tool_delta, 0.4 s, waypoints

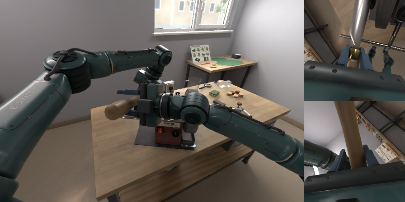R -90 207 321, -91 15 38, -3 90 -44, 46. L -55 297 474, -44 90 -5, 86 41 -29, 26. Base. Head 16 32. Camera 638, 0 54 84, 100 0 0

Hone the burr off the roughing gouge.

R505506500500500500500 L502502503509500503474 B500500500
